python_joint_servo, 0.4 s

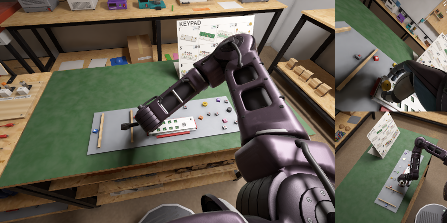R joints 95 32 -125 124 41 -80 126, 452 -102 54, 0 1 -100, 94 -34 -1, 34, tips 13 16 105, 20 62 105, 5 62 105, -9 34 55, -19 34 49. Torso joints 725. Base. Head -24 52. Camera 121 -33 560, 57 -25 -78, -40 -92 0
arm.servo_j([1.661, 0.562, -2.174, 2.158, 0.719, -1.397, 2.196])
arm.gripper.move(0.034)
arm.move_thumb(0.013, 0.016, 0.105)
arm.move_index(0.020, 0.062, 0.105)
arm.move_middle(0.005, 0.062, 0.105)
arm.move_ring(-0.009, 0.034, 0.055)
arm.move_little(-0.019, 0.034, 0.049)
torso.move(0.725)
base.move(0.000, 0.000, 0.000)
head.move(-0.412, 0.900)

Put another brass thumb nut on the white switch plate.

arm.servo_j([1.709, 0.651, -2.203, 2.183, 0.722, -1.362, 2.148])
arm.move_thumb(0.012, 0.015, 0.105)
arm.move_middle(0.005, 0.063, 0.105)
arm.move_little(-0.018, 0.034, 0.050)
torso.move(0.723)
head.move(-0.410, 0.901)
